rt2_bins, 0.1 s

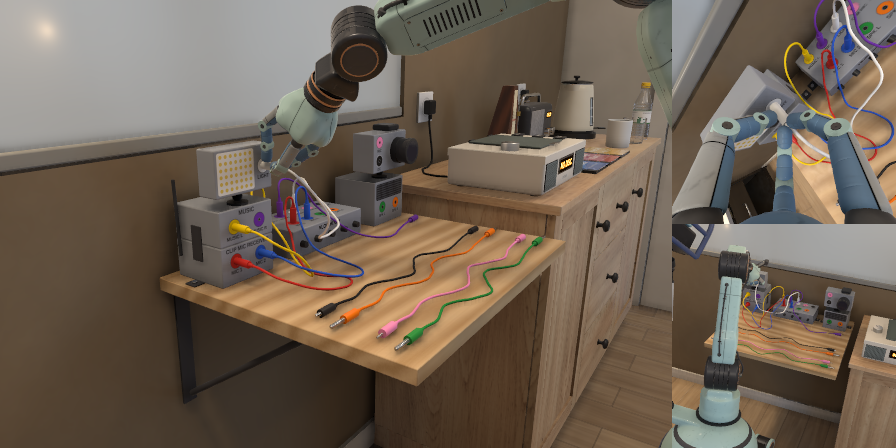R 627 123 195, 70 -9 -71, -71 -19 -67, 9, tips 0 -18 146, 11 6 143, -6 4 141. Base. Camera 18 776 348, 58 -77 -28, -80 -60 0

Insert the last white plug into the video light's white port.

0 129 128 128 128 128 128 255 128 128 128 128 128 128 128 128 128 128 128 128
